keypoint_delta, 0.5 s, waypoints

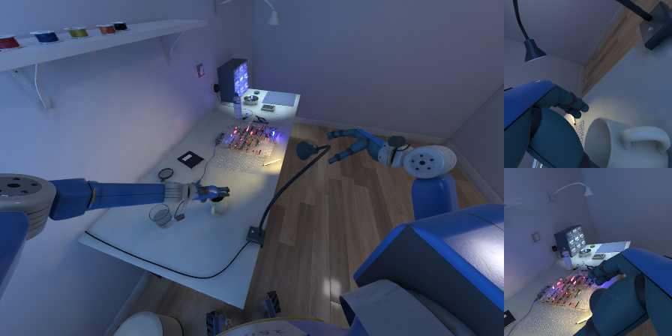R 255 335 428, -79 54 28, 25 -12 96, 96, tips 15 -12 123, 21 106 124, 4 106 125. L -165 631 443, 6 90 43, -96 18 -23, 96, tips 15 10 123, 21 -103 125, 4 -104 125. Base. Camera 742, 0 71 71, 100 0 0

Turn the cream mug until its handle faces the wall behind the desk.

R500500500499500500500499500 L530486495477500457439500539t500500500i500500500m500500500 B500500500
